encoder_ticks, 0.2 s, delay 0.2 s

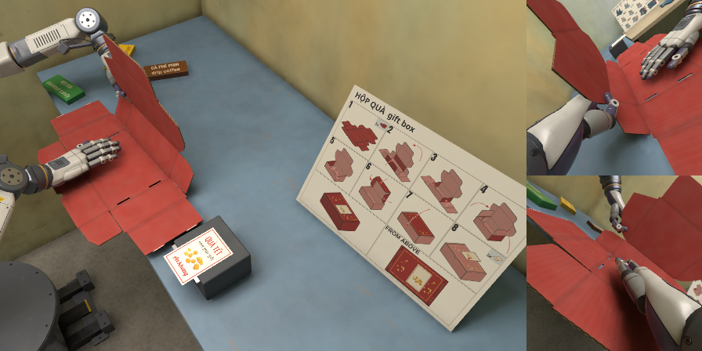R joints 22 34 -62 113 -14 -51 60, 503 -42 770, 39 15 -91, 85 33 42, 25, tips 52 105 74, 26 141 99, 6 149 107, -16 142 101, -40 123 85. L joints 47 11 -14 58 64 -83 -65, 666 111 845, 5 -22 -97, -26 94 -23, 0, tips 39 -85 77, 26 -147 92, 6 -40 64, -10 -38 59, -22 -38 55. Torso joints 668. Camera 572 -894 1604, 30 58 -76, 89 -46 -1
2302,2435,1345,3338,1885,1467,2727,25,52,105,74,26,141,99,6,149,107,-16,142,101,-40,123,85,2586,2172,1886,2713,2780,1105,1305,0,39,-85,77,26,-147,92,6,-40,64,-10,-38,59,-22,-38,55,668

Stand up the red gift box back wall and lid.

2607,2575,1208,3328,2431,1604,2371,28,55,104,74,27,143,97,5,152,103,-17,144,98,-40,123,85,2530,2210,1914,2737,2768,1155,1311,0,39,-86,75,25,-136,104,6,-40,64,-10,-38,59,-22,-38,55,668
